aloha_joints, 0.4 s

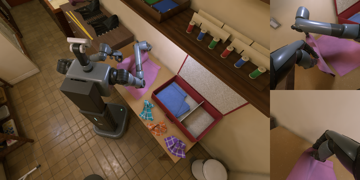R joints 17 26 -3 108 8 -89 55, 612 -339 177, 16 19 -97, 78 -62 0, 0, tips 17 32 123, 24 48 124, 6 48 122, -14 43 56. L joints 45 13 -56 136 31 -106 55, 341 -125 267, -9 -7 -99, -76 65 2, 0, tips 13 -43 122, 24 -54 124, 6 -45 63, -14 -42 57. Torso joints 660. Base. Camera -429 -411 1218, 46 8 -88, 18 -98 0
[0.785, 0.235, -0.971, 2.376, 0.542, -1.842, 0.967, 0.00, 0.013, -0.043, 0.122, 0.024, -0.054, 0.124, 0.006, -0.045, 0.063, -0.014, -0.042, 0.057, 0.304, 0.459, -0.049, 1.890, 0.148, -1.545, 0.955, 0.00, 0.017, 0.032, 0.123, 0.024, 0.048, 0.124, 0.006, 0.048, 0.122, -0.014, 0.043, 0.056, 0.660, 0.000, 0.000, 0.000]

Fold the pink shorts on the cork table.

[0.864, 0.228, -1.011, 2.366, 0.581, -1.830, 1.045, 0.00, 0.018, -0.056, 0.117, 0.023, -0.040, 0.117, 0.006, -0.045, 0.063, -0.013, -0.042, 0.057, 0.280, 0.465, -0.018, 1.918, 0.169, -1.543, 0.942, 0.00, 0.020, 0.063, 0.109, 0.022, 0.030, 0.115, 0.006, 0.038, 0.116, -0.013, 0.042, 0.057, 0.659, 0.000, 0.000, 0.000]
